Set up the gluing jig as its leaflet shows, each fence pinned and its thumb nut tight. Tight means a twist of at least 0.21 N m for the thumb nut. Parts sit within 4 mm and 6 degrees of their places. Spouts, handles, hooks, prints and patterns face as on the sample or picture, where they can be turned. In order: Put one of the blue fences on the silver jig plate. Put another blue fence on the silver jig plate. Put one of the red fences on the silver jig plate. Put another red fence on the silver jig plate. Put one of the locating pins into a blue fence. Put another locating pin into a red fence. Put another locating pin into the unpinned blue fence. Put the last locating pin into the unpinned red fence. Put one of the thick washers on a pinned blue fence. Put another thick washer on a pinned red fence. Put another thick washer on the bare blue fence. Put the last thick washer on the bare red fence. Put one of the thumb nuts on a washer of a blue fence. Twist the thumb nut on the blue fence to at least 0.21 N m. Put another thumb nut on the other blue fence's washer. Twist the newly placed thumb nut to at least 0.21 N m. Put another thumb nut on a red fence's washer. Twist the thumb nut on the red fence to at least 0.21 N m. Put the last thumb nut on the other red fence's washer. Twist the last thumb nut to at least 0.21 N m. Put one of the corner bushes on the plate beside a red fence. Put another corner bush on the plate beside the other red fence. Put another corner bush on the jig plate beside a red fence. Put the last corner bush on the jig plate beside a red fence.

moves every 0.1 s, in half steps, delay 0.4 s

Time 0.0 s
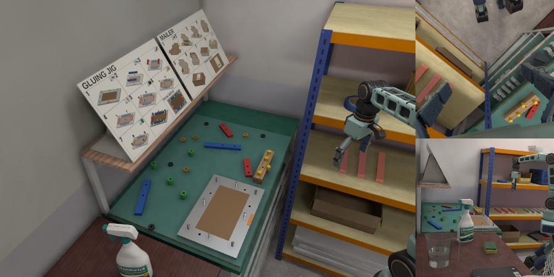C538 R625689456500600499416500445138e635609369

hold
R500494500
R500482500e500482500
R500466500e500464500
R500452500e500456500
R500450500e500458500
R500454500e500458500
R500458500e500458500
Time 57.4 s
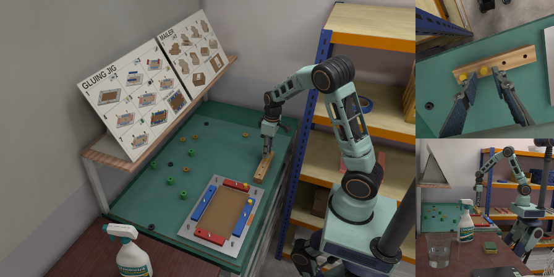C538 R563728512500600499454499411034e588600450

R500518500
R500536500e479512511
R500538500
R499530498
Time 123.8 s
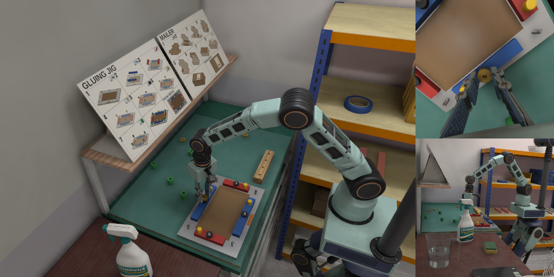C538 R490733453500600500418500443027e559614425

R500500500500610500500e490516461
R500500500500610500500
R500500500500608500500
R500500500500608500500
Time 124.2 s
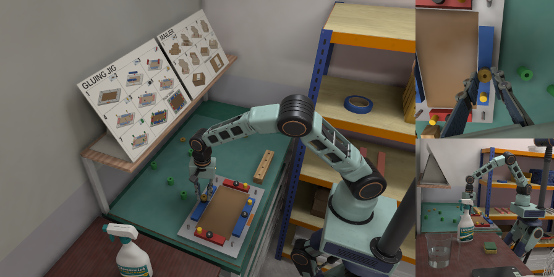C538 R490733453500600500402500522027e557616419

R500500500499594498500
R500500500499574498500
R500500500500542500500
R500500500500512500500
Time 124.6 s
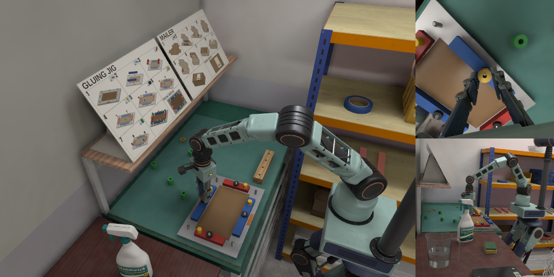C538 R490733453500600500450500587027e555619411

hold
hold
R500500500500474500510
R500500500500446500508
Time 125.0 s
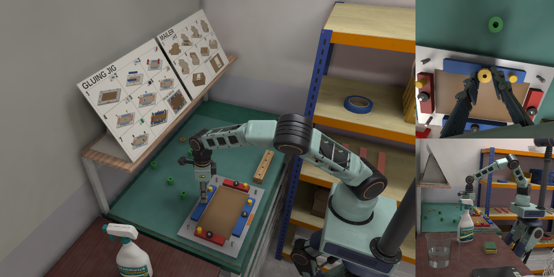C538 R490733453500600500502500600027e553622407

R500500500500422500500
R500500500500404500500
R500500500500392500500
R500500500500390500500
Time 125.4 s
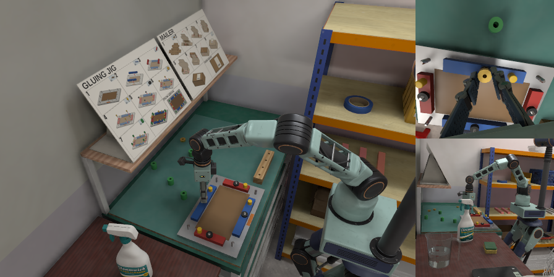C538 R490733453500600500495500600028e553621407

R499500498501390502500
R500500500501392502500
R502500499500390500500
R501500502502392499500
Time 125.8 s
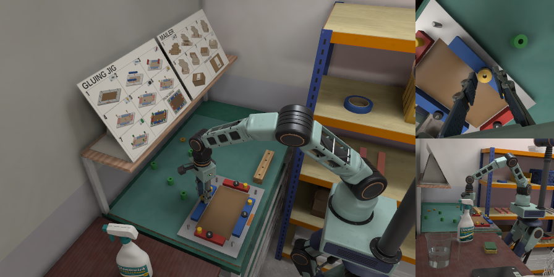C538 R490733453500600500433500574035e555618413

R500500500502392499500
R500498500500390500500e507494525
R500500500500392500500
R500500500500392500500
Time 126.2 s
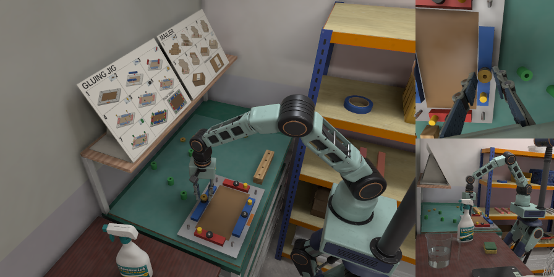C538 R490733452500600500400500501035e557615420

R500500500500392500500
R501500502500392500500
R501500502502392499500
R500500500502390499500
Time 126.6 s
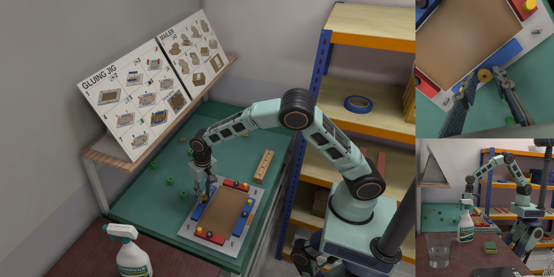C538 R490733452500600500432500427035e559614426

R499500498500390500500
R500500500500390500500
R501500502500392500500
R500500500500392500500
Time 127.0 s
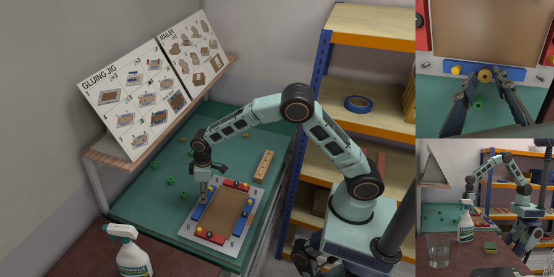C538 R490733452500600500507500400035e561613433

R500500500502390499500
R500500500502392499500
R500500500500390500500
R500500500500390500500
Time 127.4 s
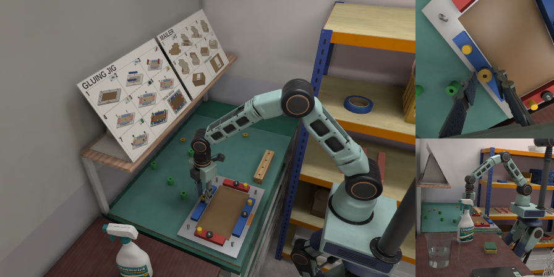C538 R490733452500600500578500437035e563613440

R500502500502392499500
R499502498502394499500
R500500500499410498500
R500500500499428498500
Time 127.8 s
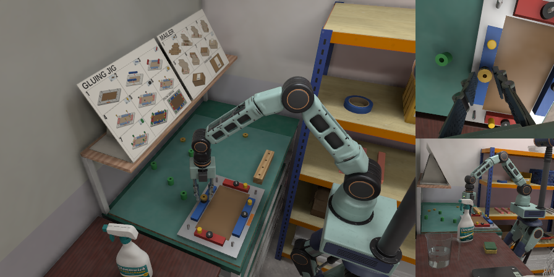C538 R490733452500600500599500515035e564614447

R500500500500458500500
hold
hold
hold
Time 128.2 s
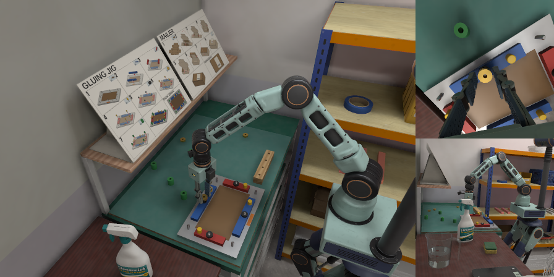C538 R490733452500600500561500580035e565616454

R500500500500526500465
R500500500500554500500
R500500500498580501500
R500500500498596501500
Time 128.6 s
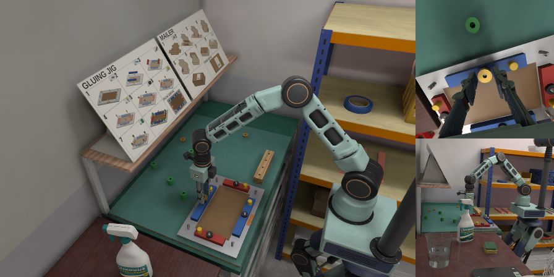C538 R490733452500600500545500589035e566617455

R500500500500604500500e492490462
R500500500500608500500
R500500500500610500500
R500500500500610500500
